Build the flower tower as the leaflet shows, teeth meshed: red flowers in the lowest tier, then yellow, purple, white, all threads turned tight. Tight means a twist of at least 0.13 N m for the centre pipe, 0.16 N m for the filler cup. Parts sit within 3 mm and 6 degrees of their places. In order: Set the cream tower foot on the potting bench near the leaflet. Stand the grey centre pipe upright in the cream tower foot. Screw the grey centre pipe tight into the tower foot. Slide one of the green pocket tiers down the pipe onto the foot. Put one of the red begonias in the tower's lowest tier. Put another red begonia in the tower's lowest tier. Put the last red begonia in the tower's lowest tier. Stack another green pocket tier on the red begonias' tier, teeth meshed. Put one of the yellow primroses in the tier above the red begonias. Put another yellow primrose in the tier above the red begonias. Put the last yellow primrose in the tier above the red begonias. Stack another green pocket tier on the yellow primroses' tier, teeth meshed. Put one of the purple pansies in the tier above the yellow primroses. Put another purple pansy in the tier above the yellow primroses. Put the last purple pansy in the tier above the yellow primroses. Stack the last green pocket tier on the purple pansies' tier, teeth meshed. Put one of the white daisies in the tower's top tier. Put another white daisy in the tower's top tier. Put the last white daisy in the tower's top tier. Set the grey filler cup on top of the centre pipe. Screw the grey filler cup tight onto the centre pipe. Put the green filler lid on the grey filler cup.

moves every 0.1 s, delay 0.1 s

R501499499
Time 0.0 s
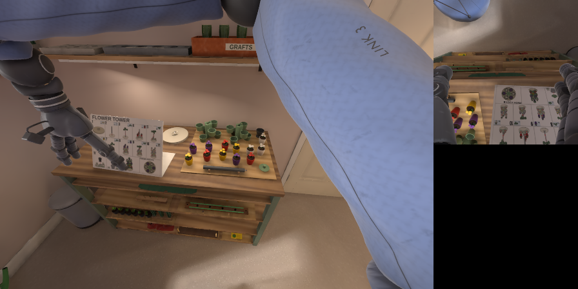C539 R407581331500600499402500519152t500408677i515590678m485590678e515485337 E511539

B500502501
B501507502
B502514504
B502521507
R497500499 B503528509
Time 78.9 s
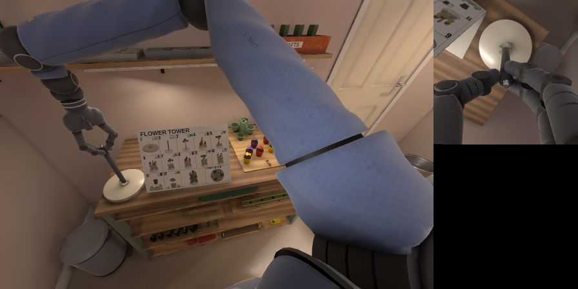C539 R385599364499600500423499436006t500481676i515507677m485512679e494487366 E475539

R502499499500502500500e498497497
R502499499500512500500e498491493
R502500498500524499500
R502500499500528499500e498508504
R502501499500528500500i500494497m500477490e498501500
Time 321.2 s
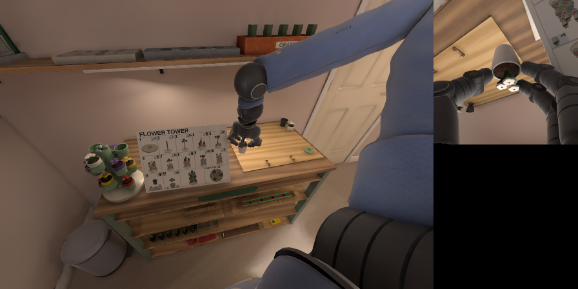C539 R529609386508588547408489537036t500469676i515531678m485526678e616484360 E475539

R494495496499500501500e475448474
R494494497i500495499e486472484
R492495496t500503500e493491495
R492497496m500501500e493496499
R491497496i500496499e492495499
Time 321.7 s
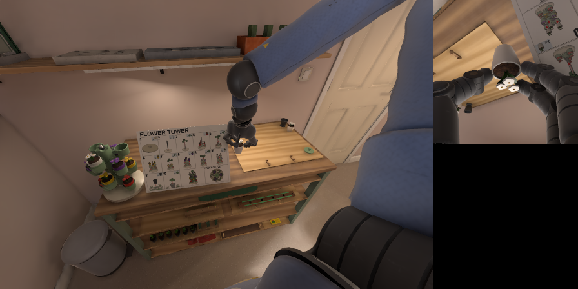C539 R526608385508589546408489537036t500469677i515530679m485526678e604466353 E475539

R490496495t500502499e490495499
R493496496i500497499m500501500
R497498498t500501499m500501500
Rt500502499i500496499
R500499499500501500500t500504499i500495499m500499500
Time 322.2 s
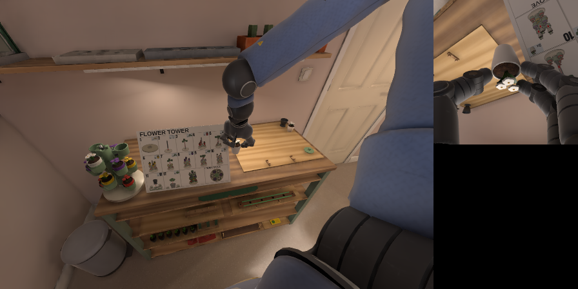C539 R523607384508589546408489537038t500469677i515530678m485527678e600463352 E475539

Rt500506499i500494499m500497500
R499498498t500507498i500493498m500497499
Rt500505499i500494499
Rt500504499
Rt500503500i500495499m500501501
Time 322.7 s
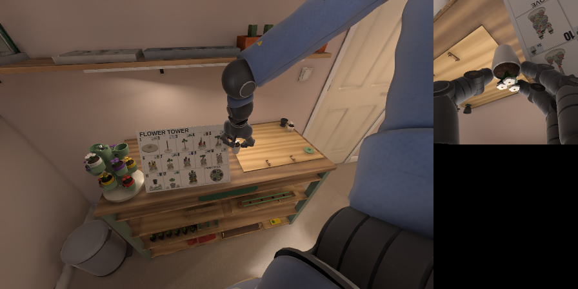C539 R523607384508589546408489538035t500470676i515531679m485525677e600463352 E475539

hold
Rt500502500
Ri500496499m500501500
R500499498t500502499
Rt500501499m500502500
hold
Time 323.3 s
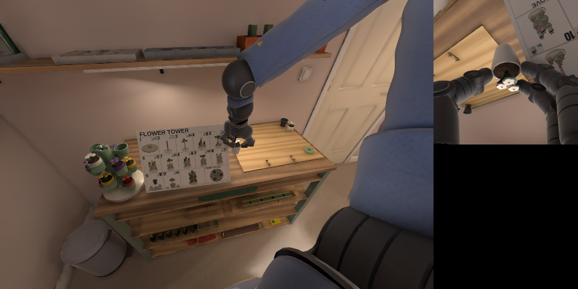C539 R523607384508589546408489538037t500469677i515531679m485526678e600463352 E475539

R497496500499500499500
R490488502496501498500t500504499i500495499m500499500e501505504
R480480503493502497500t500506499i500494499m500497500e498510511
R467478501493503497500m500497499e484511517
R458479498495503497500e466499514
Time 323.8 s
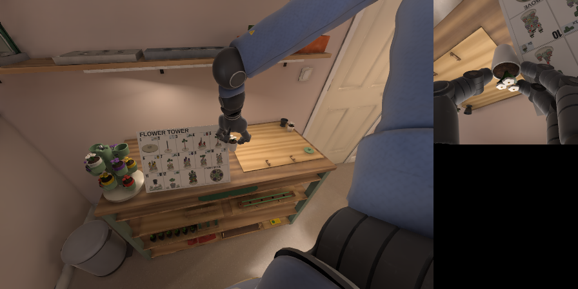C539 R517602385512591539409495540036t500470677i515530679m485526678e598464354 E475539

R452483494t500503500i500495499m500501500e454488507
R449485490500501500500t500502500e451485504
R451487489500501500500i500496499e453488502
R451487490500501500500t500502499m500502500e453490500
R450488490500501501500e454492499
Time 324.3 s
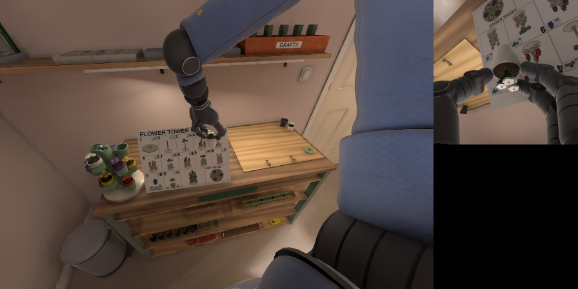C539 R491593382516592535410499544036t500469677i515531679m485526678e573458357 E475539

R451489490500501501500t500501499i500497499e456493499
R451489490500501500500e455494497
R452490490t500504499i500495499m500499500e454490489
R452491490500501501500t500506499i500494499m500498500e454491487
R451490489501501501500t500507498i500493498m500497499e456496491
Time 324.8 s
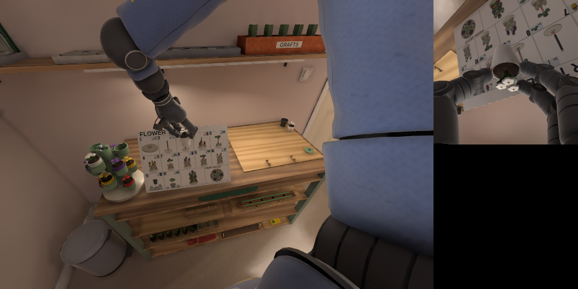C539 R464588377517592535411499546037t500469677i515530679m485527678e545452353 E475539

R450491490t500506499e456501493
R449492490500501500500t500504499i500494498m500499500e456503492
R450493490t500503500i500495499m500501501e457504491
R450493490501501501500e457505490
R451495492502501501500t500502499e458506490
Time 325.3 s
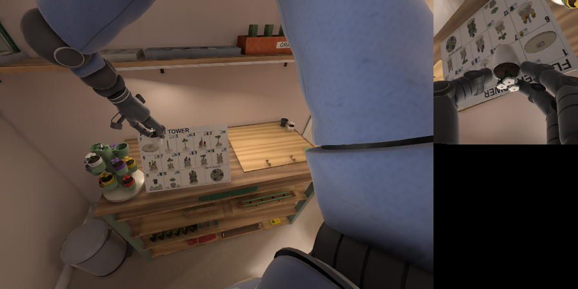C539 R434584371518592535412499548036t500470677i515531678m485526678e514451346 E475539

R450497495503500501500t500502499i500496499m500501500e457508489
R449499499504500502500e457510489
R451501502505499503500t500502500m500501500e460512489
R455503503505499503500e464512489
R462503503505499503500t500503499i500495499
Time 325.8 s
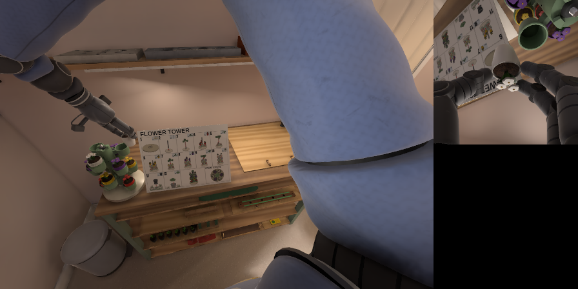C539 R409584372516590540412494548037t500469677i515531678m485527678e495455340 E475539

R473501502504499502500
R484500501503499501500i500496499
R494499500
R499499499501500501500i500495499m500499500
Rt500504499
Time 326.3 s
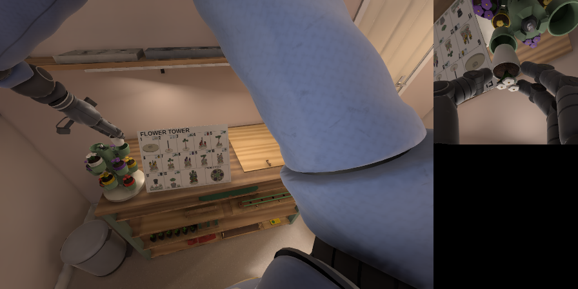C539 R398585373514588545412490547037t500469677i515531678m485527678e484459336 E475539

hold
R500500499
R500504499
R500510499
R501516499501500501500
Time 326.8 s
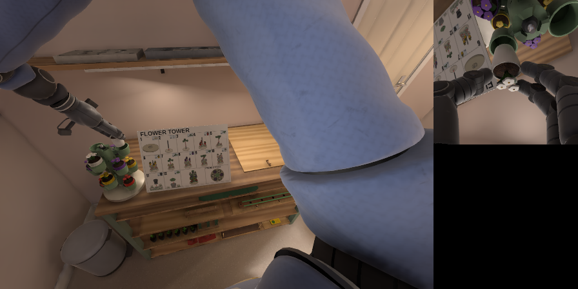C539 R398587373514588545412490547036t500469677i515531678m485526678e484459336 E475539

R501520499t500503499e493511507
R501518499e492510504
R500514498e493509505
R500509498
R500505499t500502500i500497500
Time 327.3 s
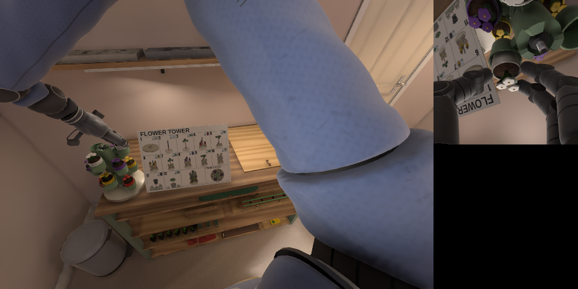C539 R399597373513588545412489547036t500469676i515531678m485526678e481464339 E475539

Rt500501500i500499500
Rt500499500i500501500m500501500
Rt500498500i500502500m500503500
Rt500496500i500503500m500504500
Rt500495500i500504500m500506500
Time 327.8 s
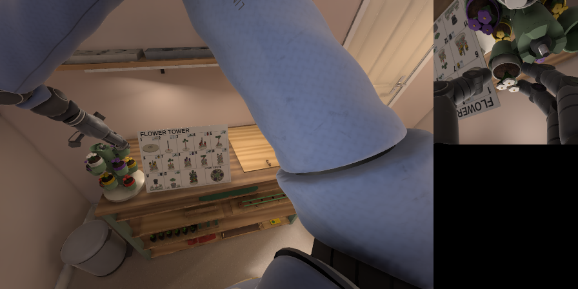C539 R399598373513588545412489547041t500467677i515533679m485528678e481465340 E475539

Rm500507500
Rm500506500
Rt500499500i500501499
hold
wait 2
R500492498t500499500i500501500m500501500
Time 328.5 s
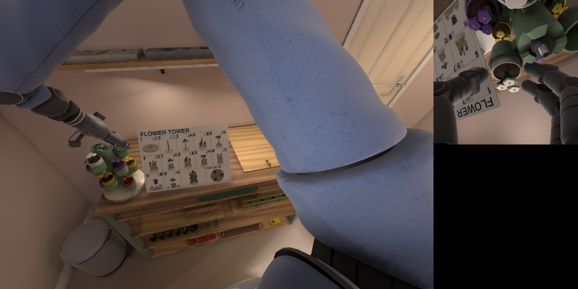C539 R399598373513588545412489547050t500463677i515536678m485536678e481465340 E475539

R500484498
R502476498499499499500t500499500
R505471498497498498500
R511471499492496496500e517488499
R517476498488494494500e520489502
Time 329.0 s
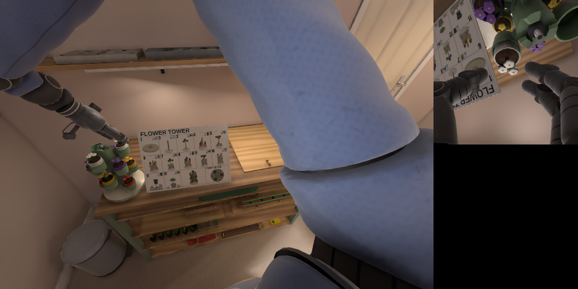C539 R400588373513589544411491546052t500462677i515537678m485537678e486460338 E475539

R525482500489492494500
R532488502491492496500
R541496504493492498500
R547501505496491500500e549493518
R550502506497490501500e554493516
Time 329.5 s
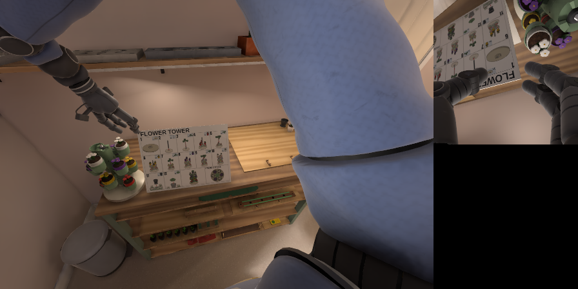C539 R416580374515594529405505532052t500462677i515537678m485537678e504454344 E475539

R551502506498490501500e557496517
R551504507498491501500e557499517
R551504507497490501500e559501515
R551504506498490501500e560503512
R551505506498491501500e561506510
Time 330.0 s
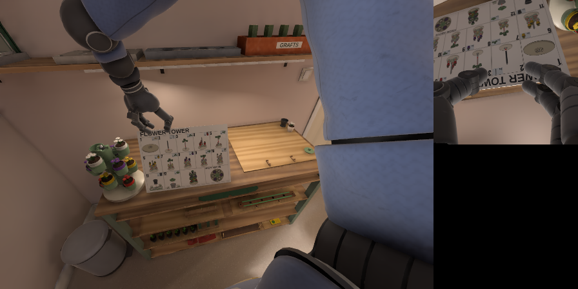C539 R447583378506596527401503511052t500462677i515537678m485537678e544451352 E475539

R551504506498491501500e562508508
R551504506499490501500e564510505
R552505506499490501500e566513503
R551506506499490501500e566516501
R550506505499490501500e567519499
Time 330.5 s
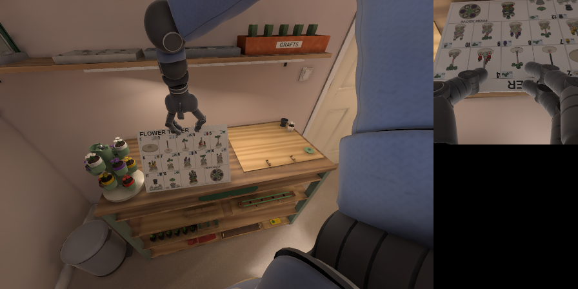C539 R473586382498597525400500493052t500462677i515537678m485537678e573455354 E475539

R550506505499490502500e568522496
R551506505500490501500e569526493
R552506505500490501500e570531490
R551507506500490501500e568535487
R549507508500491501500e565538486
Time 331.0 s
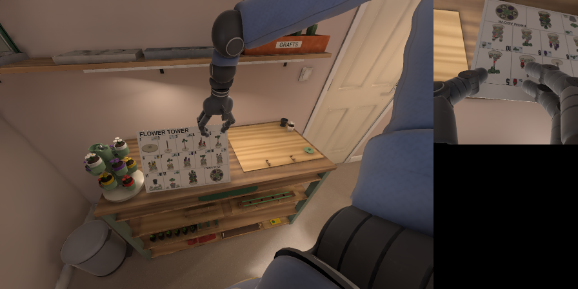C539 R501590385489597523404495473052t500462677i515537678m485537678e611468350 E475539

R547508511500493501500e560541485
R546509514501494501500e555543484
R544509517501495501500e549544484
R543509521501496500500e544548487
R540510524502497500500e538553491
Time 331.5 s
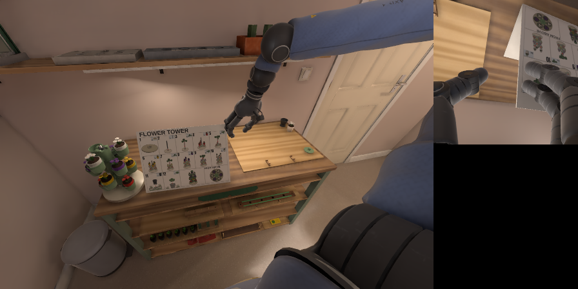C539 R529596394481596521410491458052t500462677i515537678m485537678e648497340 E475539

R538511527502498500500e534560494
R537511529502499500500e527563497
R538512532502500500500e524562496
R538512532502501500500e519553494
R538512533503501500500e516543491
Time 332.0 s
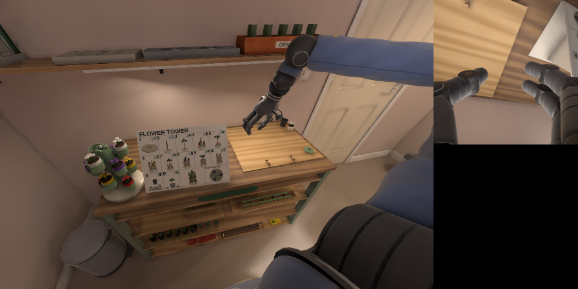C539 R549603409478595522412490454052t500462677i515537678m485537678e661524337 E475539

R538511532503501500500e512531490
R538511533503501500500e510523490
R538511533503500500500
R537511532503500500500
R538512534
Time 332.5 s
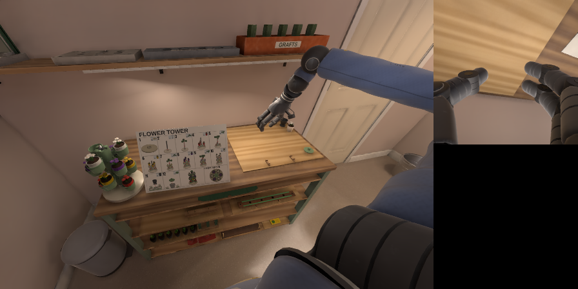C539 R570610428476594525412490454052t500462677i515537678m485537678e668540332 E475539

R538511534503501501500
R537511533
R538510533503500501500
R537510533
R538511533503501500500e498497502
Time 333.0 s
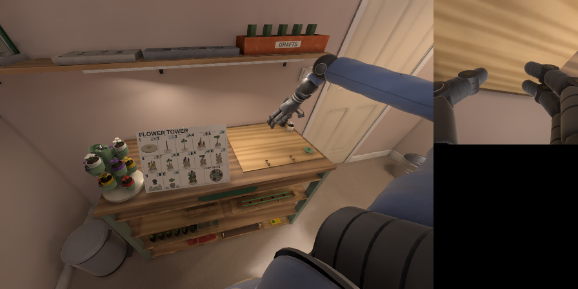C539 R591618447473592528413489453052t500462677i515537678m485537678e669546330 E475539

R537510534504501500500e497493504
R538509534503500501500e494493509
R538510533503500501500e492491511
R537510533e490491514
R537508533503501500500e488490516
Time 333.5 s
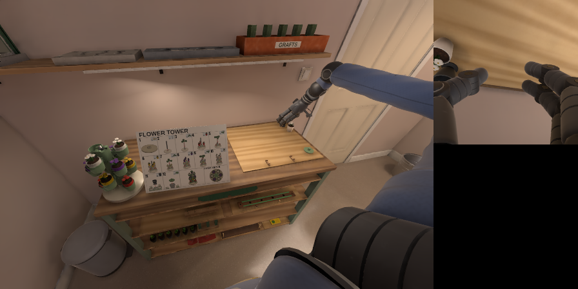C539 R612627465471591531413488452052t500462677i515537678m485537678e667543333 E475539

R537510533503501501500
R535509532503501501500
R531507529503500500500
R521504520
R512501512502501500500
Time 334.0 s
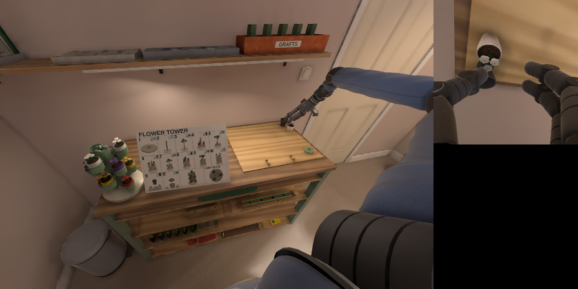C539 R632633483469589533414488451052t500462677i515537678m485537678e659538343 E475539

R505498505
R501496501e496506506
Re497503504
hold
hold
